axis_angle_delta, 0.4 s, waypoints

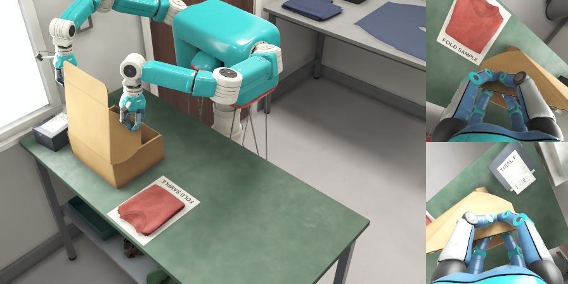R 610 -226 277, 18 0 -98, -95 -27 -18, 2, tips 0 -9 121, 9 0 123, 0 6 122, -6 0 122. L 579 165 278, 19 2 -98, 98 -10 19, 1, tips 0 7 122, 8 0 122, 0 -7 122, -7 0 123. Base. Camera 1192 1290 1257, -50 -58 -64, -74 67 -3

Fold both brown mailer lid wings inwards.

right position: -1.7 1.4 -0.3; rotation: 0.20 0.00 -0.98 16.4; gripper: 0.0; thumb: 0.0 1.4 -1.0; index: -3.0 0.2 -2.4; middle: 0.0 -2.9 -2.4; ring: 2.9 0.2 -2.5
left position: -1.5 -1.8 -0.3; rotation: -0.20 -0.04 0.98 15.9; gripper: 0.0; thumb: 0.0 -2.0 -1.5; index: -2.9 0.0 -2.3; middle: 0.0 2.7 -2.2; ring: 3.0 0.0 -2.4
base: 0.0 0.0 0.0
